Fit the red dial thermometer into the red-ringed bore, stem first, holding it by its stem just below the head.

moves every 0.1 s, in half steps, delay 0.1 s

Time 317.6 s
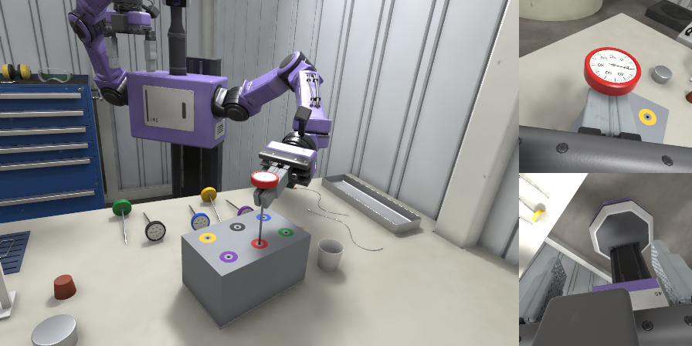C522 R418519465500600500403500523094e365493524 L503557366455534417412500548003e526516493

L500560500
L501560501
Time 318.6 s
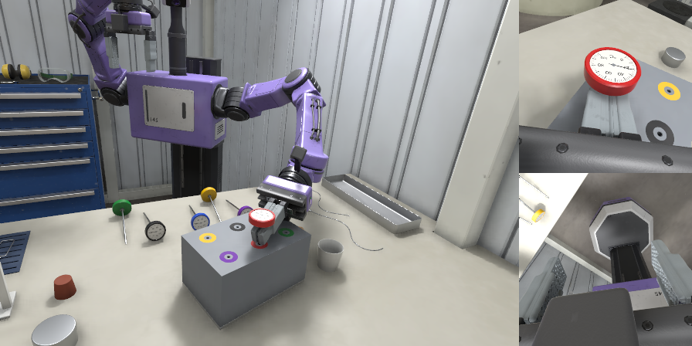C522 R418519465500600500403500523094e365493524 L503574366455534417412500548003e530526490

L501500504500500500510
L504502507501500499509
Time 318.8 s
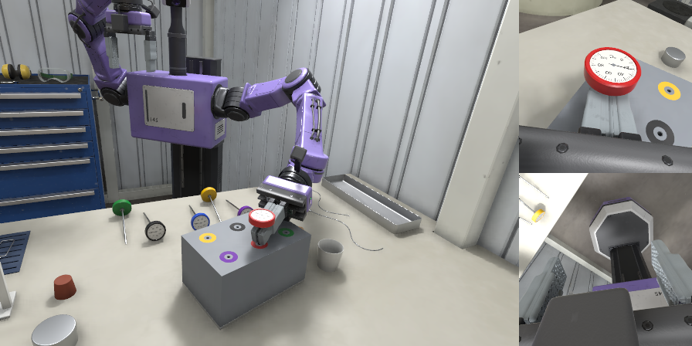C522 R418519465500600500403500523094e365493524 L503574366455534417412500548003e530526490

L508502517
L513502526503500497500
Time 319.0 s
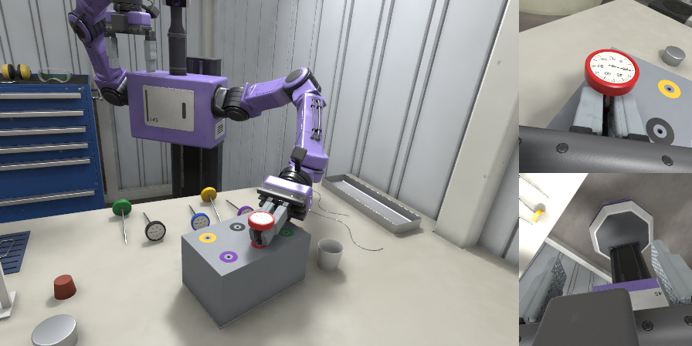C522 R418520465500600500403500523094e365493524 L504575367455534418412500548012e530526491

L517502533
L517500533
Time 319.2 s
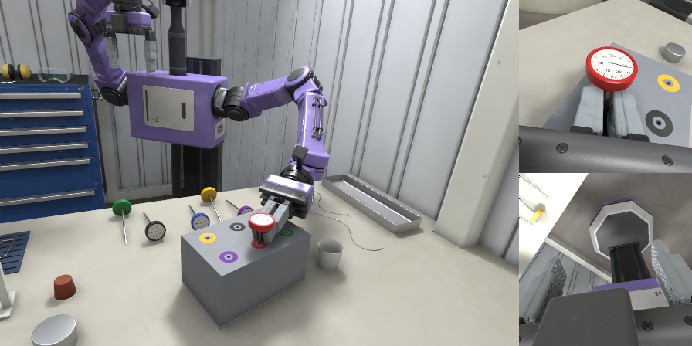C522 R418520465500600500403500523094e365493524 L505575370456535418412500548012e533525494

L516500529
L513500526
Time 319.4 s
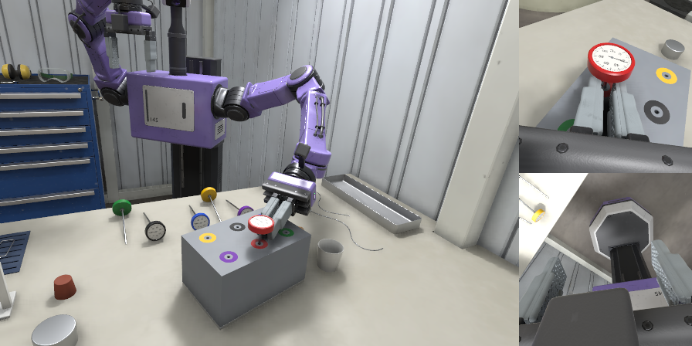C522 R418519465500600500403500523094e365493524 L506575372456536418412500548012e534524495

L509500516
hold
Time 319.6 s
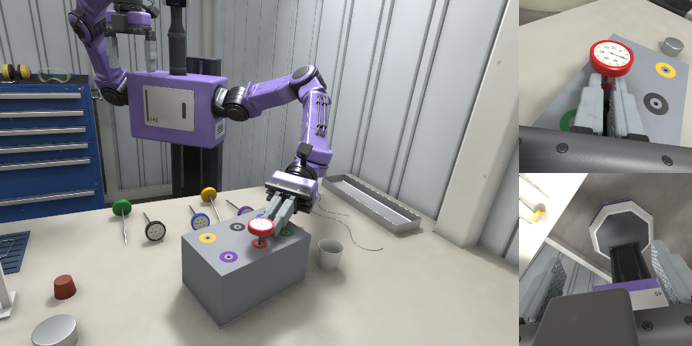C522 R418520465500600500403500523094e365493524 L508575374456536418412500548012e535524497

hold
hold
